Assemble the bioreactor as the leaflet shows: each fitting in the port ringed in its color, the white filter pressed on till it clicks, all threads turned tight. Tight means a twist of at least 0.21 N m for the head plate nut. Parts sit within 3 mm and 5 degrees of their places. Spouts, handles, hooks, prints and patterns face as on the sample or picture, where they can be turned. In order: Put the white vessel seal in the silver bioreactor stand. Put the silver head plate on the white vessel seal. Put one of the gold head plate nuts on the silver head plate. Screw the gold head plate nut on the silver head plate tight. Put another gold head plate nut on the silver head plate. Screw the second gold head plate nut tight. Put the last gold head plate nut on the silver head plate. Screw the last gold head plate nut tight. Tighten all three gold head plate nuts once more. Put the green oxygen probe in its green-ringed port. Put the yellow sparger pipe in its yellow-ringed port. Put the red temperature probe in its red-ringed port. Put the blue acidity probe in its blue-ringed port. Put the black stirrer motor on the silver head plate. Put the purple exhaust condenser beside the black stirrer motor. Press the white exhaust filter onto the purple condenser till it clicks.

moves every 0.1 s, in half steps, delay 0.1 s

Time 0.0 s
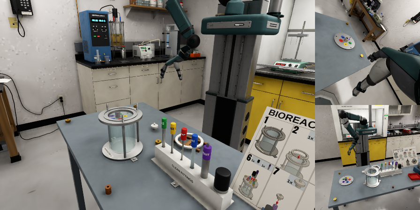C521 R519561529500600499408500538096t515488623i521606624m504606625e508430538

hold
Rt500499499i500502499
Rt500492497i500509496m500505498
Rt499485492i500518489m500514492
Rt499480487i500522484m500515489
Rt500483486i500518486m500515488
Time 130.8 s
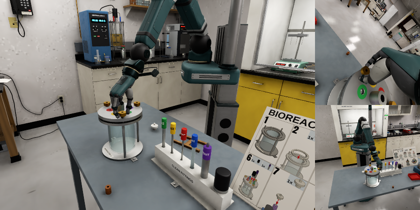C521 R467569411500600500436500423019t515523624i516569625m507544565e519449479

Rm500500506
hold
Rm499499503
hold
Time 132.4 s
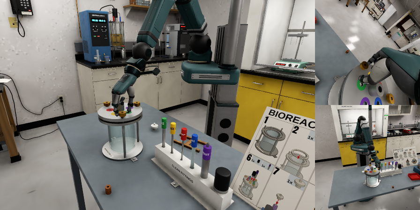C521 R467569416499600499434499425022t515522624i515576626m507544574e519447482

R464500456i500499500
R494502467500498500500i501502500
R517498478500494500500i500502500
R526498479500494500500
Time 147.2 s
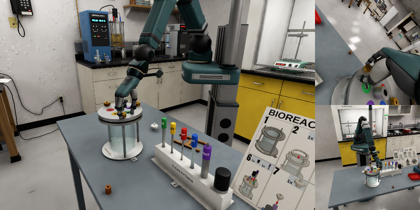C521 R470570413500600500436500423024t516522624i517579626m507544574e520448480

R461500493i499488499
R455500461i500495499
R467502466i500501500
R488500487
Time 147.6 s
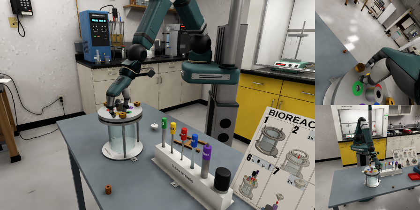C521 R461571411500600500433500425020t515522624i515569625m507544574e516452478

hold
hold
R509500491500498500500
R518500486500496500500
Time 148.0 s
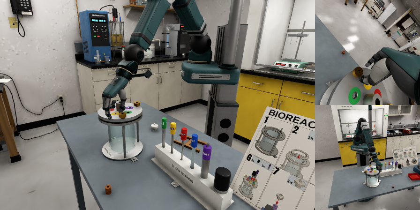C521 R461570410500600500433500425021t514522624i515571625m507544574e516452478

R524500483500494500500t504501501
R527500478500494500500t508501501
R529500474500494500500t514501501
R528498480500496500500t520505501
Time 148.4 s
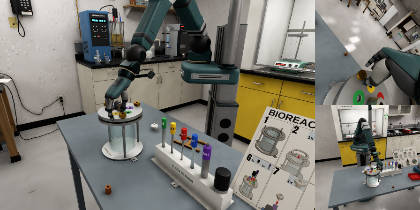C521 R464571408500600500437500423024t501518623i515571625m507544574e517452477

R511498507498502500500t520512500
R495500539500506500500t506508499
R493498537t497501500
R498500516500502500500t494499500
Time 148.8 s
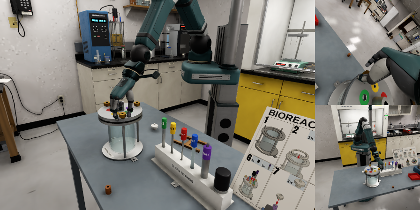C521 R467570409500600500437500422019t522523624i515571625m507544574e519450478

Rt494498500
hold
hold
hold
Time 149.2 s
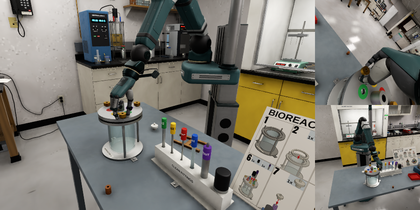C521 R467571411500600500436500423020t515522624i515571625m507544574e519450479

R500480500
R500462502
R507446521500502500500
R516442544500504500500
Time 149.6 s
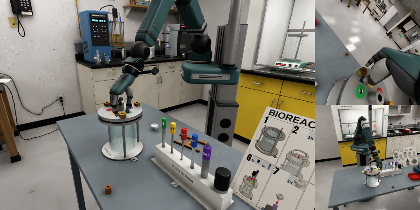C521 R467565412499600500436500423021t515522624i515571625m507544574e522445483

R523462570500506500500
R527490585500508500500
R528512591500510500500
R527524589502510500500
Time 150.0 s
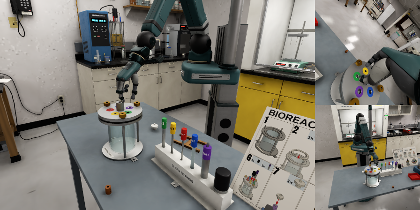C521 R472559425499600499433499426021t515522624i515571625m507544574e526439491

R521534574502508500500
R515542553502506500500
R506544528
R501536508
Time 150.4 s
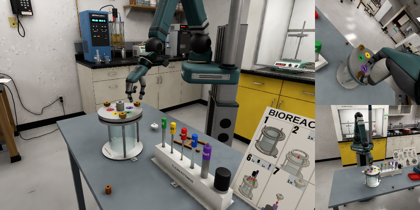C521 R477567441500600500428499430021t515522624i515571625m507544574e525438494

R500520502
hold
hold
hold
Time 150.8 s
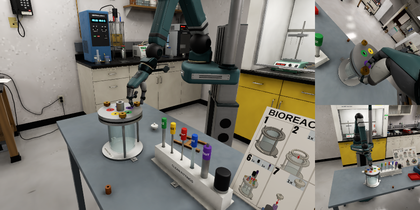C521 R477570442500600500428500430021t515522624i515571625m507544574e524439492

R510498487500496500500
R524498479500492500500
R530498494
R528500515
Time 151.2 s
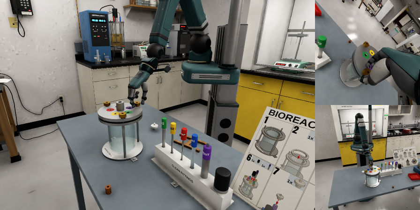C521 R480570439499600500431500428021t515522624i515571625m507544574e525439492

R511500523500502500500
R493500521500506500500
R482500520500508498500
R475500527500508500500
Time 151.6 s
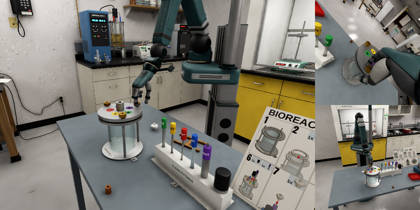C521 R482570442499600500430499429022t515522624i516574626m507544574e526438493

R474500534502508500500i498494499
R475502527502508498500i498491499
R461502495500506500500i500489499
R451500462
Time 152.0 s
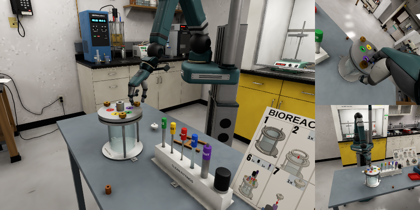C521 R476570447500600500425500433021t515522624i514572625m507544574e523439494

R473500461500498500500i501500500
R505498473500494500500i500502500
R519498477500492500500t502503500
R521500475500492500500t506504500
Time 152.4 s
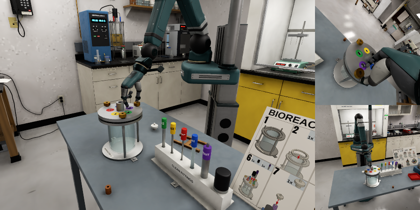C521 R472570441500600500427500432024t510518624i515570625m507544574e522440492

R523500473500492500500t510507500i500501500
R525498477498494500500t514510500
R537498505498496500500t515515500
R545500537t506511499
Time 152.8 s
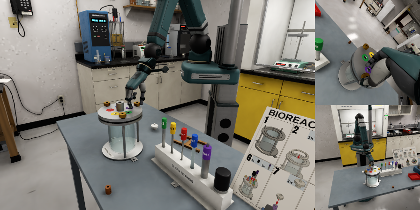C521 R477570436500600500431500428025t515517625i515572625m507544574e524440490

R524500543498504500500t499501500
R496500531500508500500t496497500
R481502523502508500500t495496500
R475502527502508500500
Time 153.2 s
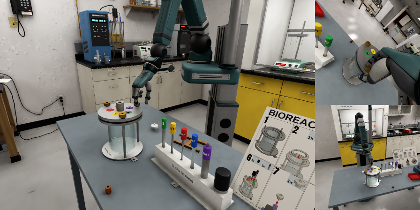C521 R482570442500600499430499429019t518525624i517573625m507544574e526438493

R472500534500510500500i498498500
R466500533500510500500i497492500
R460502499i498489499
R453500464i499495499
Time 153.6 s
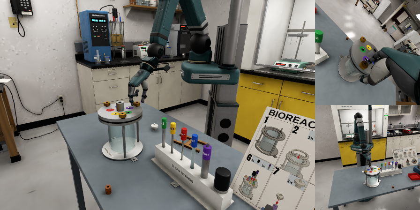C521 R477570447500600499426499433021t515522624i515574626m507544574e524438495

R473500461500498500500i500500499
R502500471500494500500i501502500
R519498477500492500500t502502500
R523500475500492500500t506504501
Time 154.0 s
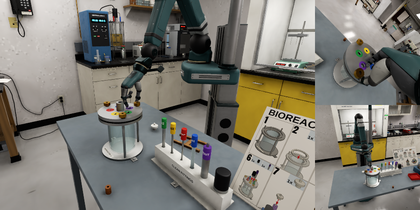C521 R472570440500600500427500432023t510519624i515571625m507544574e522440492

R523500473500494500500t510506501
R521500477498494500500t516509501
R511498507498502500500t515514499
R501500540500508500500t508512498
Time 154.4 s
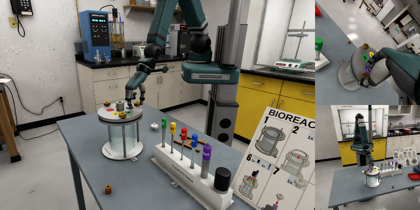C521 R477570436500600500431500428026t515516625i515572625m507544574e523440490

R499500538t500503499
Rt495498500
R500500500t494496501
hold
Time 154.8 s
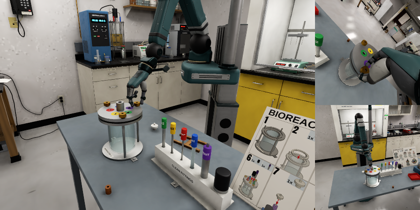C521 R477570442500600500428500430017t519525624i515572625m507544574e524439492

hold
Rt499499500
R500490500
R498474500
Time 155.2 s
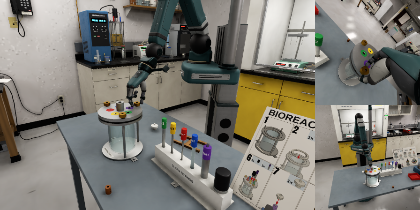C521 R477570442500600500428500430021t516522624i515572625m507544574e524439493

R484460500500504500500
R456452500500508500500
R427458497500510500500
R411470497500512500500
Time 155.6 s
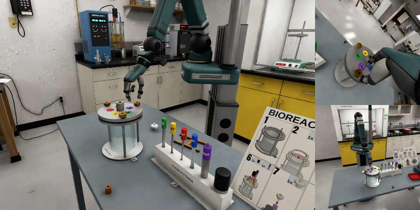C521 R472562441500600500426500432021t515522624i515572625m507544574e527436497

R405488498500514500500
R403502498500514500500
R417522500500510500500
R444544503500506502500
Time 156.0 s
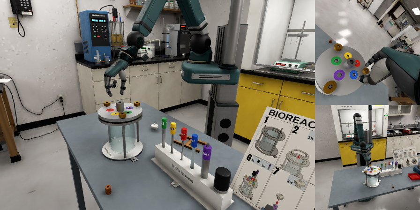C521 R453559440500600500420500440021t515522624i515572625m507544574e519440496

R470552502
R488544502
R498528502
R500512502498502500500
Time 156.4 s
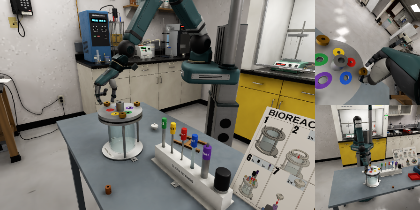C521 R444569440500600500419500442021t515522624i515572625m507544574e511447492

hold
R500500502500500500500
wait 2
R500498500
R505498491500498500500
